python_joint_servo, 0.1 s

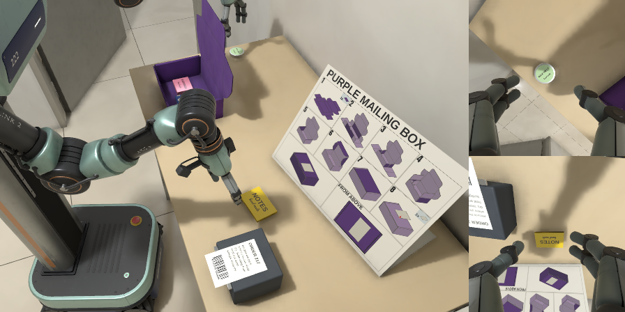R joints 20 -6 103 -5 -110 -119, 544 -204 930, 22 2 -98, -46 88 -9, 68, tips 0 -43 145, 12 42 146, -12 41 146. L joints 33 36 68 35 -98 50, 571 501 921, 13 -5 -99, -46 -89 -2, 80, tips 0 50 145, 12 -48 147, -12 -48 146. Torso joints 751. Base. Camera 556 -707 1623, 1 65 -76, 100 -2 -1
right.servo_j([0.354, -0.102, 1.799, -0.086, -1.928, -2.077])
right.gripper.move(0.068)
right.move_thumb(0.000, -0.043, 0.145)
right.move_index(0.012, 0.042, 0.146)
right.move_middle(-0.012, 0.041, 0.146)
left.servo_j([0.580, 0.628, 1.187, 0.612, -1.709, 0.876])
left.gripper.move(0.080)
left.move_thumb(0.000, 0.050, 0.145)
left.move_index(0.012, -0.048, 0.147)
left.move_middle(-0.012, -0.048, 0.146)
torso.move(0.751)
base.move(0.000, 0.000, 0.000)

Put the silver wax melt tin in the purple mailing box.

right.move_thumb(0.000, -0.044, 0.145)
right.move_middle(-0.012, 0.042, 0.146)
left.servo_j([0.579, 0.618, 1.160, 0.601, -1.684, 0.864])
left.gripper.move(0.081)
